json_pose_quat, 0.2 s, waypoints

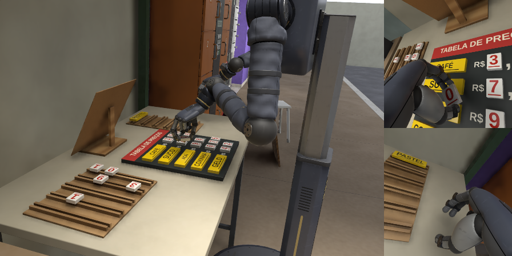R 459 -298 979, 11 21 -97, 99 -9 10, 43, tips 15 18 125, 24 75 126, 6 76 125, -10 40 66, -22 39 59. L 344 156 928, 0 1 -100, -73 -69 -1, 34, tips 15 -22 124, 23 -71 126, 7 -71 125, -10 -41 56, -22 -41 51. Base. Camera -164 1169 1344, 41 -86 -32, -89 -44 6
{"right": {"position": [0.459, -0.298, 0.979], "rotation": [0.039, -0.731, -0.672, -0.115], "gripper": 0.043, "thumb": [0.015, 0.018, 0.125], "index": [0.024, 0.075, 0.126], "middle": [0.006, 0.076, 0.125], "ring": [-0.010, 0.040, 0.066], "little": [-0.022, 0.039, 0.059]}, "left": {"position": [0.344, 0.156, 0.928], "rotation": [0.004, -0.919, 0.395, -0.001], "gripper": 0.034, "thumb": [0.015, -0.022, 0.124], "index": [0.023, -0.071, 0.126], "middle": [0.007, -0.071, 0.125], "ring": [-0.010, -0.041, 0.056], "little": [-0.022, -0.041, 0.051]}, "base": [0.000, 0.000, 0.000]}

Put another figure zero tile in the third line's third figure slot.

{"right": {"rotation": [0.040, -0.731, -0.672, -0.114], "thumb": [0.016, 0.017, 0.125], "little": [-0.021, 0.039, 0.060]}, "left": {"position": [0.344, 0.101, 0.926], "rotation": [0.000, -0.874, 0.485, 0.002], "gripper": 0.019, "thumb": [0.016, -0.033, 0.122], "index": [0.023, -0.065, 0.125], "middle": [0.006, -0.065, 0.123], "ring": [-0.010, -0.043, 0.055], "little": [-0.021, -0.042, 0.051]}}
